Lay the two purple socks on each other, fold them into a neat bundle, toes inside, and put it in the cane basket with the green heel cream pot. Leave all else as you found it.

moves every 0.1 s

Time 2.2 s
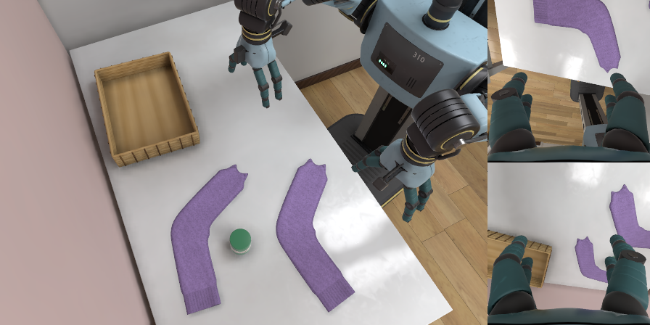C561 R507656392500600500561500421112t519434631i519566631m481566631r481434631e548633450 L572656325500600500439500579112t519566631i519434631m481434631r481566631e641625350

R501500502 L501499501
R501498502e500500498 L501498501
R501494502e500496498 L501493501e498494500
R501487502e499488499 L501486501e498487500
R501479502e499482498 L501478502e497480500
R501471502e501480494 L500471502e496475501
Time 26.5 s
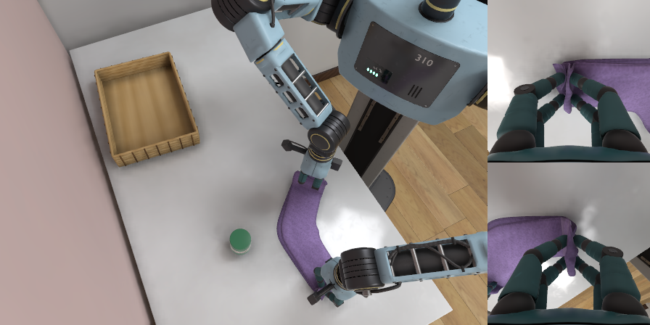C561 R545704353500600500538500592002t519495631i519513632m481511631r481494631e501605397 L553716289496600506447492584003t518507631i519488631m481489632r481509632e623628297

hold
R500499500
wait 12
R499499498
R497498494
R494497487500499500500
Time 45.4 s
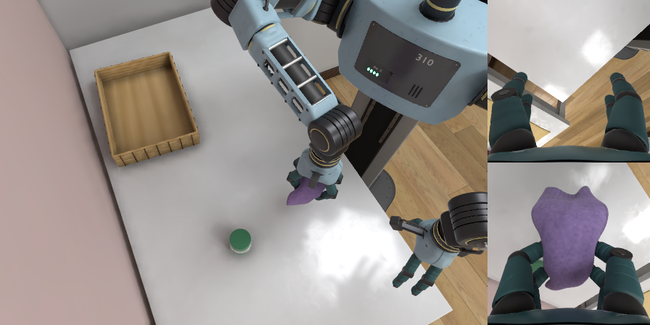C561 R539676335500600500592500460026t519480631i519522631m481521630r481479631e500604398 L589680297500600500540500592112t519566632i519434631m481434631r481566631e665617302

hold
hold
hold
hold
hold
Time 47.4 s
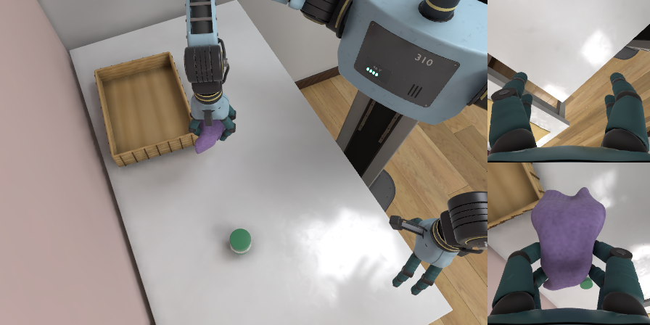C561 R480677373501600499600499501026t519480631i519522631m481521630r481479631e483618450 L589680297500600500540500592112t519566632i519434631m481434631r481566631e665617302

R437500544501487501500
R437501545501487501500
R436501545501486501500
R436501545501486501500
R437500544501487501500
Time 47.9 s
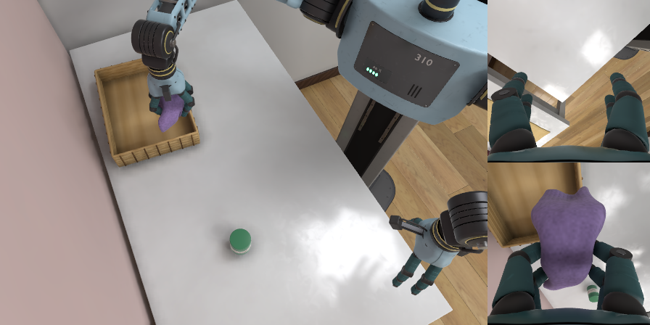C561 R457678388501600499598499517026t519480631i519522631m481521630r481479631e484624461 L589680297500600500540500592112t519566632i519434631m481434631r481566631e665617302

R440502543500488501500
R444507541500489501500
R455517536501491502500
R467527530501493502500
R479534525
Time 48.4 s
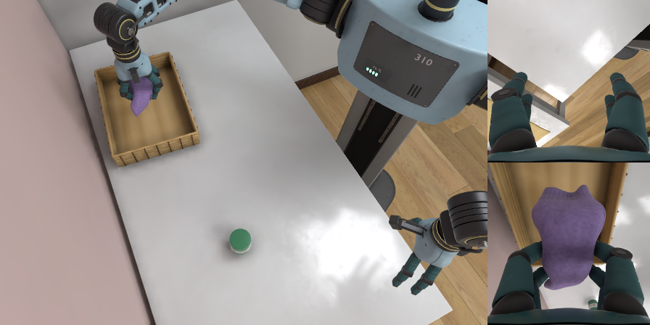C561 R433682405501600500594499533026t519480631i519522631m481521630r481479631e485627462 L589680297500600500540500592112t519566632i519434631m481434631r481566631e665617302

R487538522
R491536522
R492533524
R492530526
R492529527
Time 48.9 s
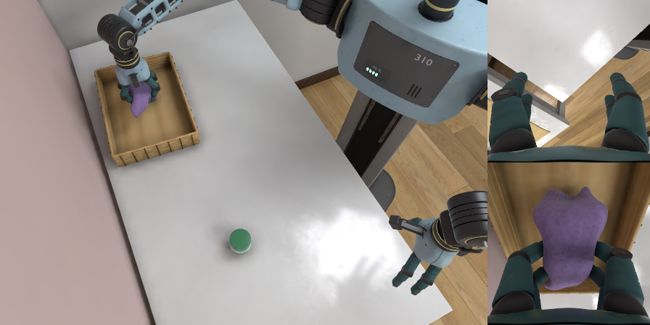C561 R428697414500600500594500535026t519480631i519522631m481521630r481479631e485631464 L589680297500600500540500592112t519566632i519434631m481434631r481566631e665617302

R492528527
R492527526
R492525524
R493523522
R495519518
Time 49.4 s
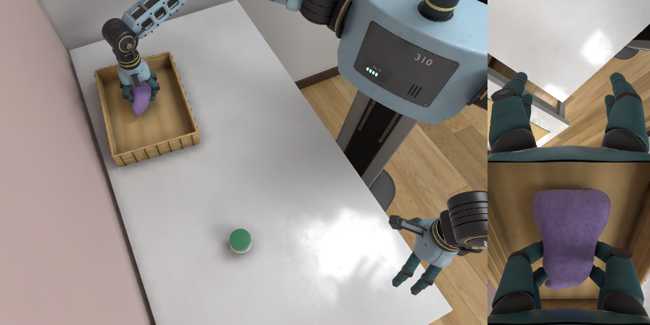C561 R424708424500600500594500535026t519480631i519522631m481521630r481479631e486634466 L589680297500600500540500592112t519566632i519434631m481434631r481566631e665617302

R497515513t500499501i500501500m500500501
R499509508t500490503i500510502m500510503r500491502
Rt500472503i500527503m500527503r500473503
Rt500464500i500537500m500538500r500462500
Rt500468498i500532498m500532498r500467498
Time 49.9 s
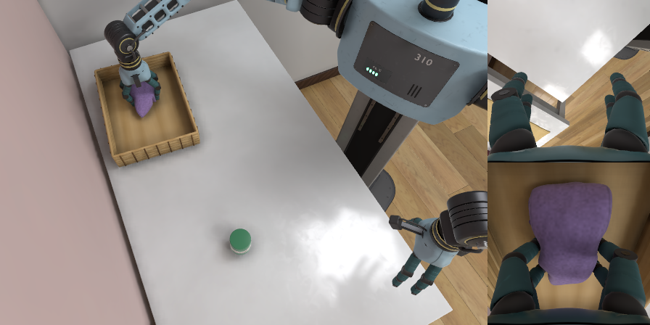C561 R423712428500600500594500535070t519457634i519542634m481542634r481459634e486635466 L589680297500600500540500592112t519566632i519434631m481434631r481566631e665617302

Rm500520497
hold
hold
hold
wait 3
R503498499
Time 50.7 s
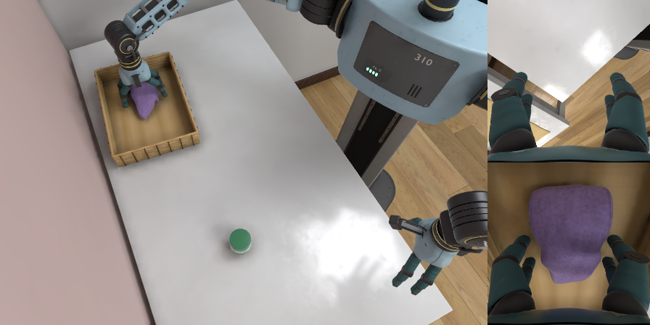C561 R423712428500600500594500535108t519438632i519562631m481561631r481439631e486635466 L589680297500600500540500592112t519566632i519434631m481434631r481566631e665617302

hold
hold
hold
hold
R501493500
R501485500
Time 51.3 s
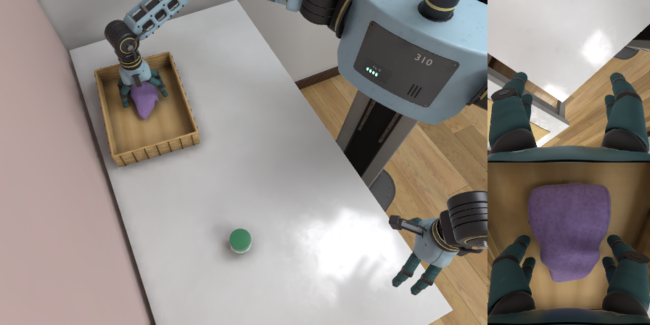C561 R423711427500600500594500535108t519438632i519562631m481561631r481439631e486635466 L589680297500600500540500592112t519566632i519434631m481434631r481566631e665617302

R501472500
R502461499
R504455496
R508454490t500505500i500494500m500494500r500506500
R516463477t500511500i500488500m500488500r500512500
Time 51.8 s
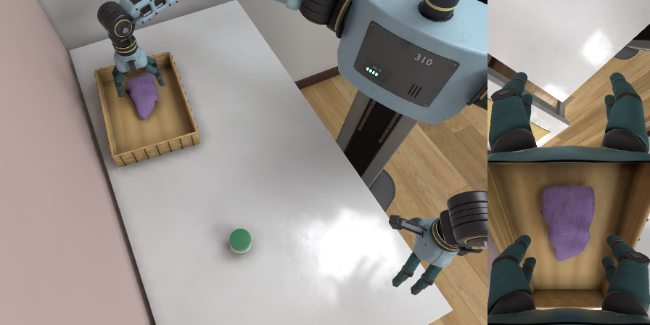C561 R425696425500600500594501535103t519441632i519559631m481559631r481441631e488633469 L589680297500600500540500592112t519566632i519434631m481434631r481566631e665617302

R525474463i500488500m500488500r500512500
R533485450t500510500i500489500m500489500r500511500
R539493442t500510499i500488500m500489500r500511500
R543497437t500510500i500495500m500495500r500505500
R545500435t500504500i500495500m500496500r500504500e489489474
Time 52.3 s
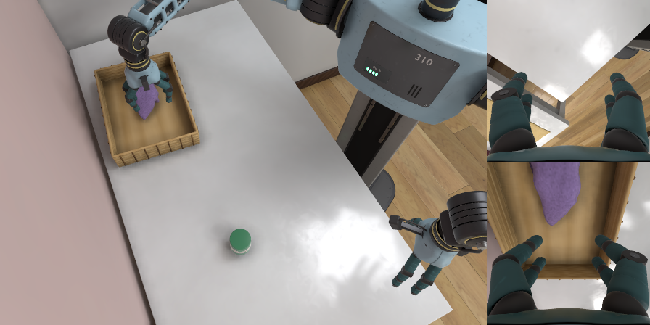C561 R437691407499600501594501535072t519456631i519544631m481544631r481456631e486632466 L589680297500600500540500592112t519566632i519434631m481434631r481566631e665617302

R545500434e488488469
R545500433t500503500i500492500m500492500r500508500e488487464
R545500433t500502500i500498500m500497500r500503500e488487457
R545501434t500503500i500495500m500495500r500505500e490487455
R545501434t500500499i500501500m500501500r500499500
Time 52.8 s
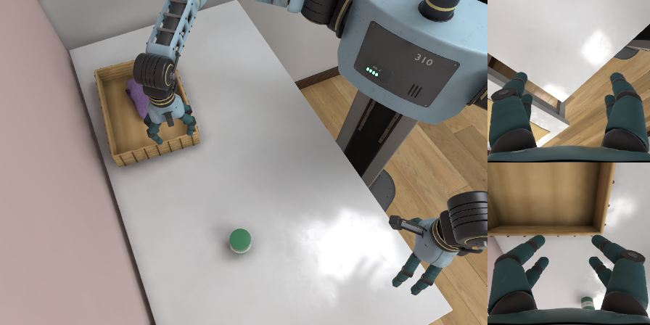C561 R456691378499600501594500535064t519460632i519539631m481540631r481461631e481626452 L589680297500600500540500592112t519566632i519434631m481434631r481566631e665617302

R545501434
R545501433t500499500
R545501433
R545501433
R545500433e511495434
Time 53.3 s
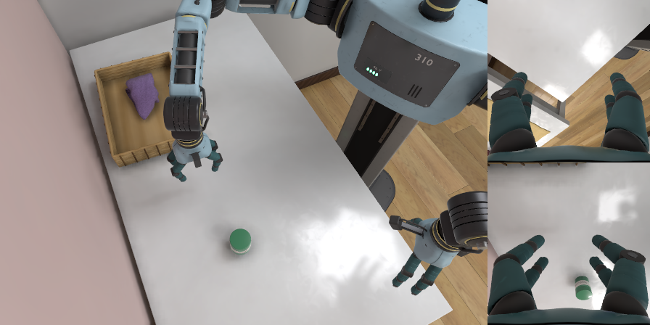C561 R474692351500600501594500535066t519459631i519540631m481541631r481459631e481623429 L589680297500600500540500592112t519566632i519434631m481434631r481566631e665617302

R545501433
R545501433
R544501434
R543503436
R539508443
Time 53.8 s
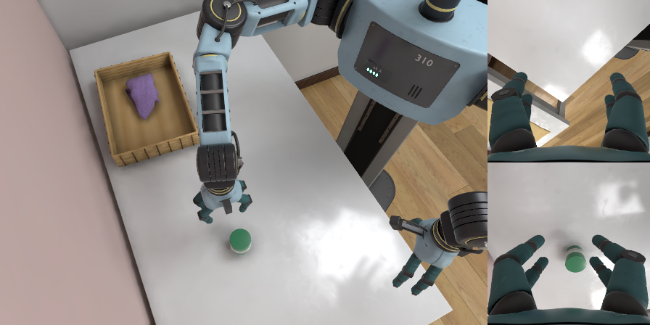C561 R491692325500600501594500535066t519459631i519540631m481541631r481459631e490623403 L589680297500600500540500592112t519566632i519434631m481434631r481566631e665617302

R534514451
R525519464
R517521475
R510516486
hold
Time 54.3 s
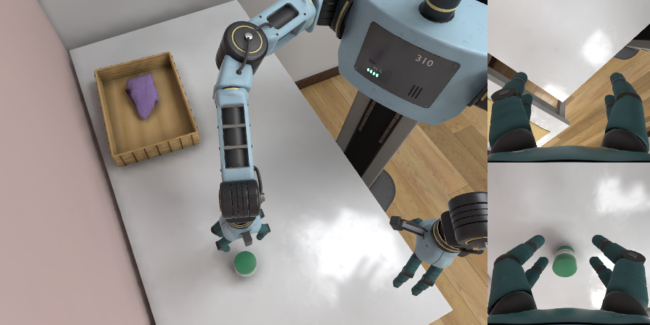C561 R500699313500600501594500535066t519459631i519540631m481541631r481459631e500629388 L589680297500600500540500592112t519566632i519434631m481434631r481566631e665617302

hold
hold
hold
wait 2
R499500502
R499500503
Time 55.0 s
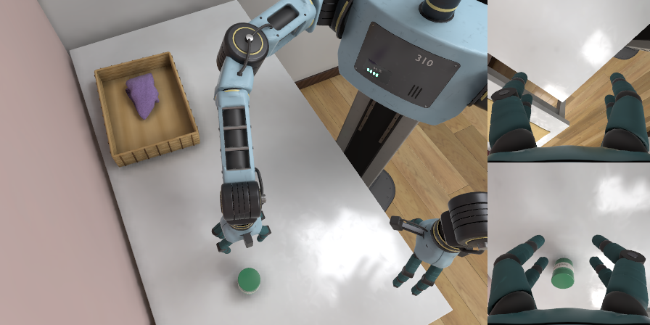C561 R500700312500600500594500535066t519459631i519540631m481541631r481459631e500630388 L589680297500600500540500592112t519566632i519434631m481434631r481566631e665617302

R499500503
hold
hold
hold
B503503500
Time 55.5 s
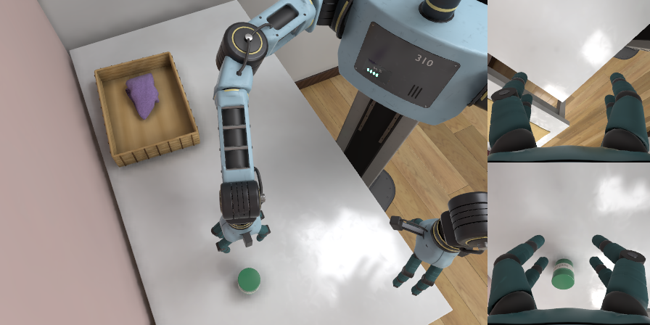C561 R500700313500600500594500535066t519459631i519540631m481541631r481459631e500630388 L589680297500600500540500592112t519566632i519434631m481434631r481566631e665617302

B511513500
B521525500
B528534500
B529535500
B524529500
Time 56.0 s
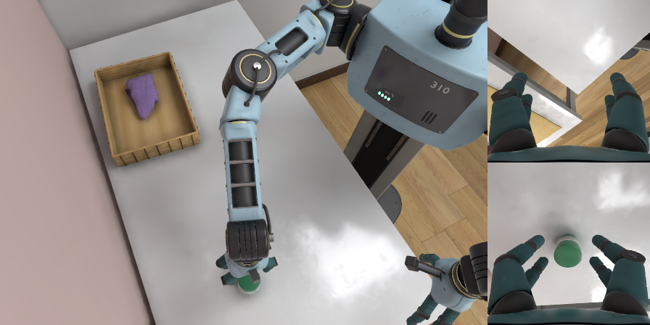C561 R504700292500600501594500535066t519459631i519540631m481541631r481459631e504630371 L593681277500600501540499592112t519566632i519434631m481434631r481566631e668617285

B514518500
hold
hold
hold
hold
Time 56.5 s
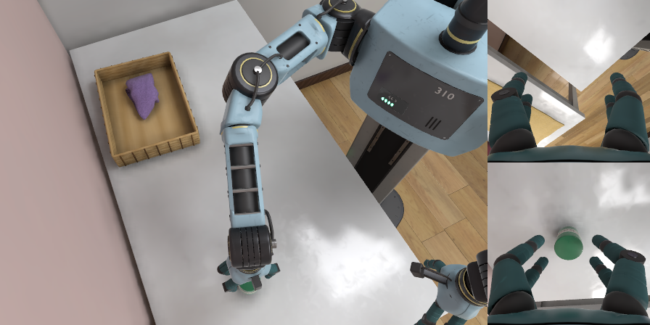C561 R504699291500600500594500535066t519459631i519540631m481541631r481459631e504630366 L593679276500600500540500592112t519566632i519434631m481434631r481566631e670617279

hold
hold
hold
hold
hold
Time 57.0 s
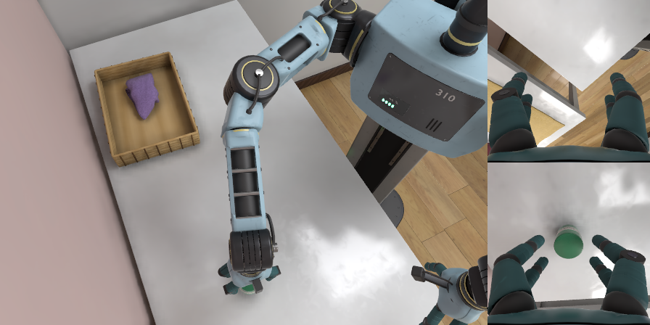C561 R505700290500600500594500535066t519459631i519540631m481541631r481459631e505630366 L594680275500600500540500592112t519566632i519434631m481434631r481566631e670617279

hold
hold
R500502501
R500506502
R500512501
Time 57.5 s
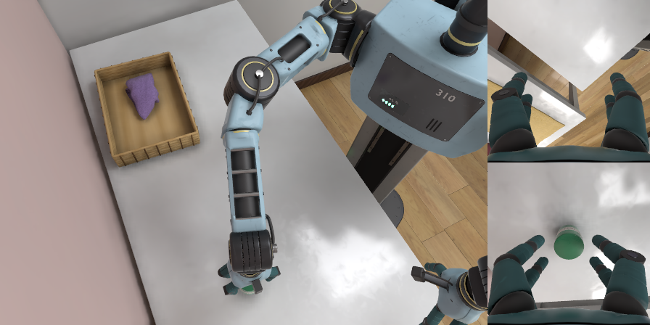C561 R505700290500600500594500535066t519459631i519540631m481541631r481459631e505630366 L594680275500600500540500592112t519566632i519434631m481434631r481566631e670617279

R500518501
R500522501
R500524500
R500523501
R500520501
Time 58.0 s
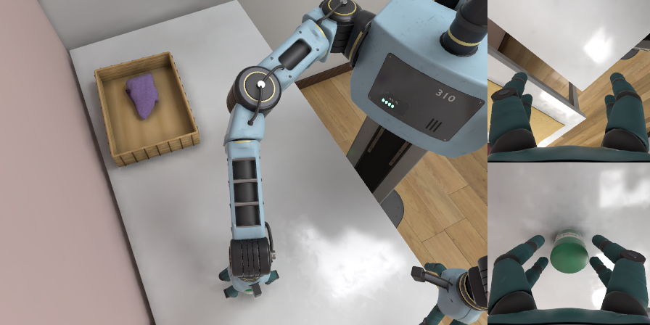C561 R505710290500600500594500535066t519459631i519540631m481541631r481459631e506635364 L594680275500600500540500592112t519566632i519434631m481434631r481566631e670617279

R500513501
R500507501
hold
Rt500505500i500495500m500495500r500505500
hold
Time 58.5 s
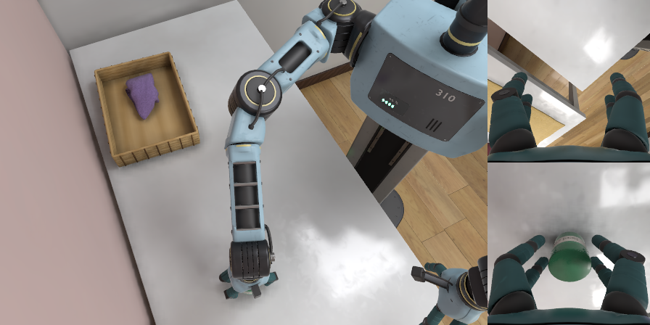C561 R504713290500600500594500535062t519461631i519539631m481539631r481461631e507637364 L594680275500600500540500592112t519566632i519434631m481434631r481566631e670617279

hold
Rt500505500i500495500m500495500r500505500
Rt500505500i500495500m500495500r500505500
Rt500505500i500495500m500495500r500505500
Rt500505500i500495500m500495500r500505500
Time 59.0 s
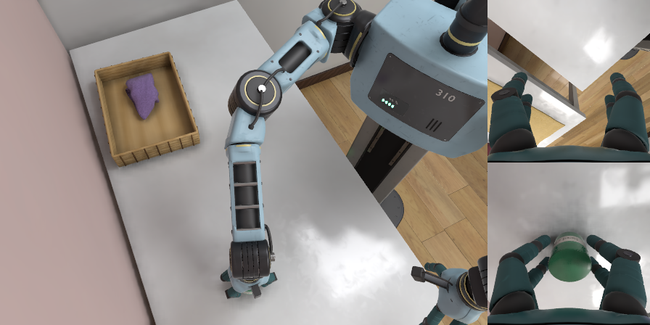C561 R505713290500600500594500535048t519468631i519532631m481532631r481468631e507637364 L594680275500600500540500592112t519566632i519434631m481434631r481566631e670617279

Rt500505500i500495500m500495500r500505500
Rt500505500i500495500m500495500r500505500
Rt500506500i500494500m500494500r500506500
Rt500506500i500494500m500494500r500506500
Rt500506500i500494500m500499500r500501500
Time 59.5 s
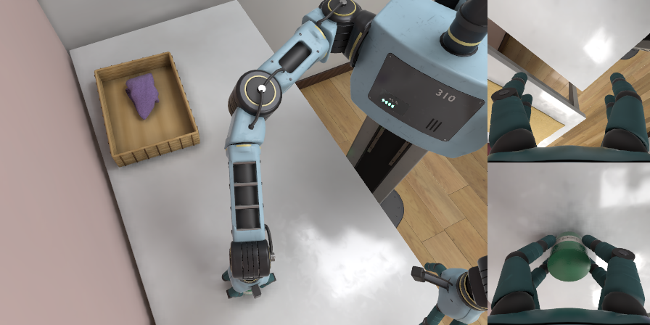C561 R504713290500600500594500535034t519476632i519526632m481528632r481473632e507637364 L594680275500600500540500592112t519566632i519434631m481434631r481566631e670617279

Rt500502499i500497499m500496499r500504499
Rt500506498i500491497m500489497r500511497
Rt500507497i500487496m500485496r500514496
hold
Ri500489497
R500496501
